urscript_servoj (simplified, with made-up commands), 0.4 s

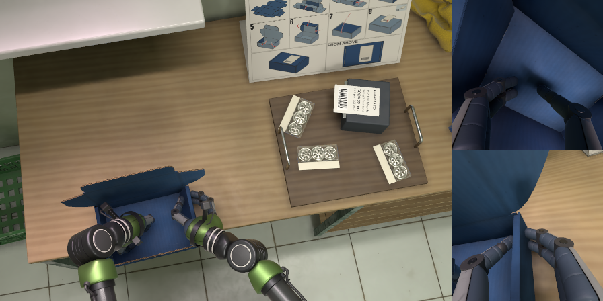R joints -30 -5 82 68 -24 49, 534 46 39, 78 15 -61, 6 -98 -17, 14, tips 0 -27 144, 12 3 145, -12 6 146. L joints 7 -4 94 38 -75 109, 471 199 20, 0 0 -100, 51 -86 1, 30, tips 0 24 145, 12 -24 146, -12 -24 147. Torso joints 691. Base. Camera 280 0 1354, 27 -4 -96, -17 -98 0
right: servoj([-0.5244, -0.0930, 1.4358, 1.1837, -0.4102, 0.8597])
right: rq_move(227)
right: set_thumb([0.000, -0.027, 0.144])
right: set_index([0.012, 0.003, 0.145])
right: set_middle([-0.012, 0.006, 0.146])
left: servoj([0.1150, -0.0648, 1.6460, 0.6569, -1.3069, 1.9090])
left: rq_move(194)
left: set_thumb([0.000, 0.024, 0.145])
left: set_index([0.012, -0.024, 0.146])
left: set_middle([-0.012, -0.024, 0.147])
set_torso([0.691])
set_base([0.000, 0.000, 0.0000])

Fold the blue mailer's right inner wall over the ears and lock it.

right: servoj([-0.4687, -0.1033, 1.4065, 1.5666, -0.4764, 0.5718])
right: rq_move(255)
right: set_thumb([0.000, -0.007, 0.137])
right: set_index([0.012, -0.011, 0.138])
right: set_middle([-0.012, -0.011, 0.137])
left: servoj([0.1234, -0.0668, 1.6217, 0.6726, -1.2922, 1.8803])
left: rq_move(184)
left: set_thumb([0.000, 0.025, 0.145])
left: set_index([0.012, -0.025, 0.148])
left: set_middle([-0.012, -0.031, 0.149])
set_base([0.000, 0.000, 0.0005])
